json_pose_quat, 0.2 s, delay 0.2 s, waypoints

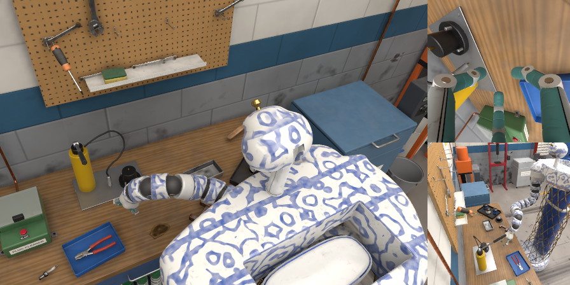R 669 210 134, 46 3 -89, -59 75 -29, 45, tips 0 -31 147, 27 15 147, -27 15 146. Camera -286 442 1487, 58 -40 -71, -50 -86 8
{"arm": {"position": [0.669, 0.210, 0.134], "rotation": [0.227, -0.344, 0.908, -0.072], "gripper": 0.045, "thumb": [0.000, -0.031, 0.147], "index": [0.027, 0.015, 0.147], "middle": [-0.027, 0.015, 0.146]}}

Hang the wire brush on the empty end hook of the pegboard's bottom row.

{"arm": {"position": [0.708, 0.118, 0.134], "rotation": [0.288, -0.076, 0.953, -0.047], "thumb": [0.000, -0.030, 0.147], "index": [0.026, 0.015, 0.147], "middle": [-0.026, 0.016, 0.147]}}
